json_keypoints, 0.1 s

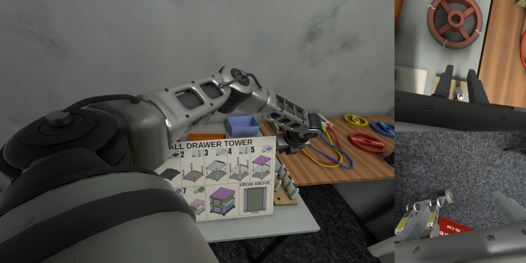R 359 -429 353, 0 0 -100, 0 -100 0, 110. L 610 257 113, 22 32 -92, 86 -51 2, 26. Base. Head 56 40. Camera 88 70 592, 43 64 -64, 83 -56 0
{"right": {"points": [358.6, -428.6, 472.5, 358.7, -363.7, 352.5, 358.7, -493.7, 352.6]}, "left": {"points": [584.2, 219.1, 223.8, 629.8, 245.3, 113.5, 590.4, 268.9, 112.4]}, "base": [0.0, 0.0, 0.000], "head": [0.976, 0.697]}

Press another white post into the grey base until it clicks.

{"right": {"points": [358.4, -428.4, 472.6, 358.5, -363.4, 352.6, 358.5, -493.4, 352.6]}, "left": {"points": [577.8, 177.9, 222.0, 621.5, 205.3, 111.3, 582.0, 228.9, 111.1]}, "head": [0.974, 0.697]}
